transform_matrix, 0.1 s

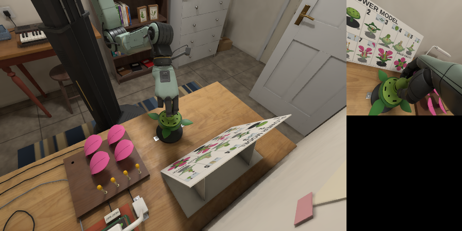R 508 -341 1000, 2 0 -100, 33 -94 0, 29, tips 20 32 148, 31 81 149, 8 80 149, -13 52 68. Base. Camera 591 -754 1470, -10 62 -78, 98 21 4
matrix: 0.942 0.334 0.018 0.508 0.334 -0.942 0.003 -0.341 0.018 0.003 -1.000 1.000; gripper: 0.029; thumb: 0.020 0.032 0.148; index: 0.031 0.081 0.149; middle: 0.008 0.080 0.149; ring: -0.013 0.052 0.068
base: 0.000 0.000 0.000

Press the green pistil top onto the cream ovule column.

matrix: 0.942 0.334 0.018 0.508 0.334 -0.942 0.004 -0.341 0.018 0.002 -1.000 0.995; gripper: 0.014; thumb: 0.023 0.065 0.136; index: 0.029 0.063 0.144; middle: 0.007 0.064 0.143
